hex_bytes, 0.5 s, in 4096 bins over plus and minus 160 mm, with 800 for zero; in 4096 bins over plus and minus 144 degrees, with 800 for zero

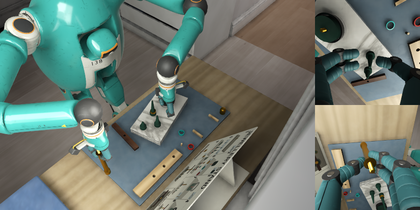R -201 787 445, -6 100 5, -72 -7 69, 1, tips 0 -11 144, 12 10 147, -12 5 145. L 16 854 684, -1 100 6, 28 6 -96, 26, tips 0 22 129, 12 -21 131, -12 -21 131. Base. Camera 980, -2 77 64, 100 2 0

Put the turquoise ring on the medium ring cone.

800800800800800800FFF800800800800800800800800800A30A9BAAC7D8812A23C9F800800800800800800800800800800800800
